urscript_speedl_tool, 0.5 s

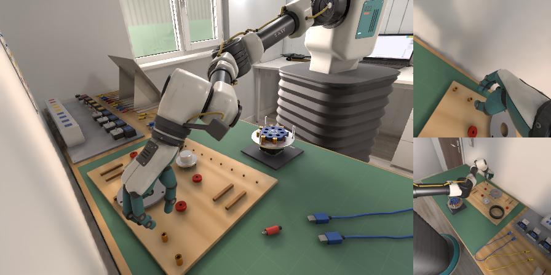R -116 300 274, 0 100 0, -76 0 -65, 24, tips 15 28 125, 24 66 126, 6 66 126, -10 40 66, -22 39 59. Base. Camera 387, -4 48 88, 100 9 0

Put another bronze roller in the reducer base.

speedl(in_tool([-0.002, -0.001, 0.039, 0.00, 0.00, 0.00]), a=5)
rq_move(191)
set_thumb([0.000, 0.000, 0.000])
set_index([0.000, 0.000, 0.000])
set_middle([0.000, 0.000, 0.000])
set_ring([0.000, 0.000, 0.000])
set_little([0.000, 0.000, 0.000])
set_base([0.000, 0.000, 0.000])
